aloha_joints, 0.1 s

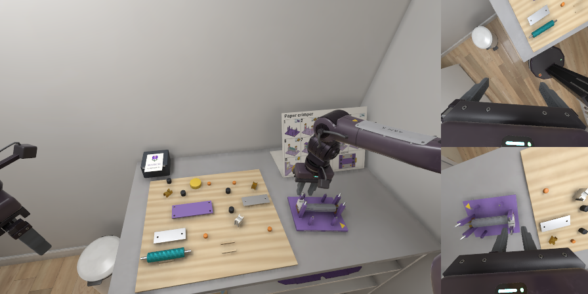R joints 89 68 -106 81 -73 2 -55, 480 -462 148, 1 0 -100, 37 93 0, 29. L joints 145 46 -139 111 -73 31 98, 453 270 351, 0 0 -100, -71 -70 0, 110. Torso joints 880. Base. Camera 136 -29 741, 73 -25 -64, -32 -95 0
[2.524, 0.807, -2.432, 1.938, -1.270, 0.533, 1.709, 1.00, 1.556, 1.191, -1.842, 1.410, -1.272, 0.033, -0.967, 0.26, 0.880, 0.000, 0.000, 0.000]

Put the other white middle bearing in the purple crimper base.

[2.524, 0.804, -2.432, 1.931, -1.271, 0.537, 1.705, 1.00, 1.578, 1.124, -1.833, 1.487, -1.309, 0.021, -0.679, 0.26, 0.878, 0.000, 0.000, 0.000]
